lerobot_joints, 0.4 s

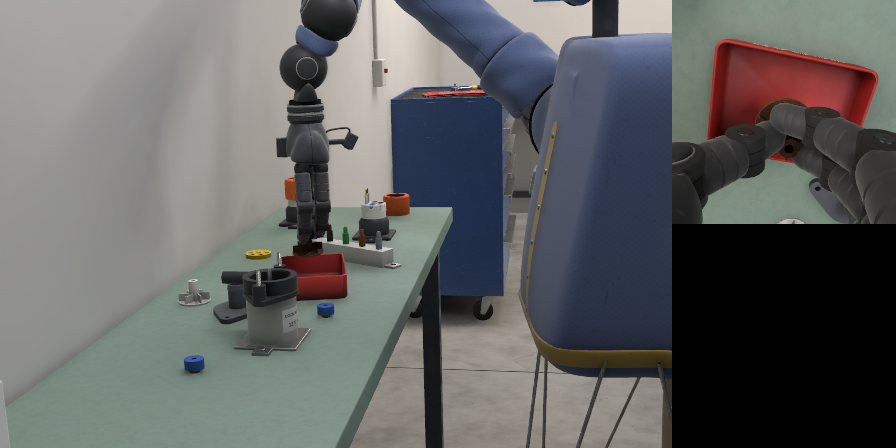R joints 136 27 -114 133 -61 28 91, 521 -49 102, 0 1 -100, -25 97 1, 0, tips 0 -10 175, 15 0 174, -15 17 178. Torso joints 507. Base. Camera 338 1512 435, 9 -98 -20, -100 -8 -4
{"j1.pos": 135.8, "j2.pos": 26.5, "j3.pos": -113.6, "j4.pos": 132.8, "j5.pos": -60.6, "j6.pos": 28.2, "j7.pos": 90.8, "grip.pos": 0, "thumb_x.pos": 0.0, "thumb_y.pos": -10.2, "thumb_z.pos": 175.0, "index_x.pos": 15.2, "index_y.pos": -0.4, "index_z.pos": 173.8, "middle_x.pos": -15.2, "middle_y.pos": 16.6, "middle_z.pos": 178.2, "t1.pos": 507.0, "forward.pos": 0.0, "left.pos": 0.0, "turn_left.pos": 0.0}

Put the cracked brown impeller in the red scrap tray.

{"j1.pos": 133.8, "j2.pos": 26.1, "j3.pos": -114.2, "j4.pos": 133.5, "j5.pos": -60.3, "j6.pos": 25.5, "j7.pos": 91.3, "grip.pos": 0, "thumb_x.pos": 0.0, "thumb_y.pos": 10.0, "thumb_z.pos": 164.8, "index_x.pos": 15.2, "index_y.pos": -9.3, "index_z.pos": 169.0, "middle_x.pos": -15.2, "middle_y.pos": -9.2, "middle_z.pos": 166.3, "t1.pos": 506.8, "forward.pos": -0.1, "left.pos": 0.0, "turn_left.pos": 0.0}
